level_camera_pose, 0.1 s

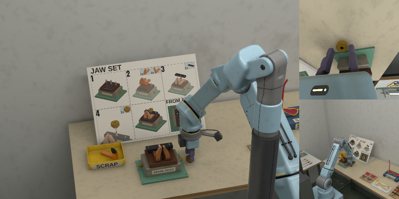R 100 1025 1377, 0 100 0, 20 0 -98, 38. Base. Camera 1877, -2 50 87, 100 4 0
R525756594500600500520500402038 B500500500

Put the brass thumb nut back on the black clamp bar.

R525759595500600500520500402038
